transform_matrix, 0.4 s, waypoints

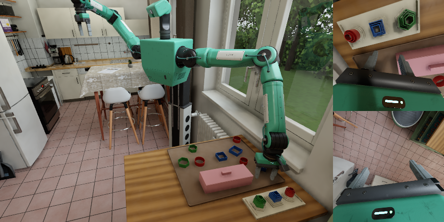R 397 -419 709, 0 0 -100, 0 100 0, 110. L 259 798 102, -1 1 -100, 51 -86 -1, 56. Base. Camera 996 850 757, -66 -60 -45, -66 75 -2
right matrix: -1.000 0.000 -0.003 0.397 0.000 1.000 0.000 -0.419 0.003 0.000 -1.000 0.709; gripper: 0.110
left matrix: 0.858 0.514 -0.007 0.259 0.514 -0.858 0.005 0.798 -0.003 -0.008 -1.000 0.102; gripper: 0.056
base: 0.000 0.000 0.000

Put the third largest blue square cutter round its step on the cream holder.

right matrix: -1.000 0.000 -0.002 0.397 0.000 1.000 0.002 -0.419 0.002 0.002 -1.000 0.709
left matrix: 0.568 0.823 -0.009 0.192 0.823 -0.568 0.002 0.783 -0.003 -0.009 -1.000 0.102
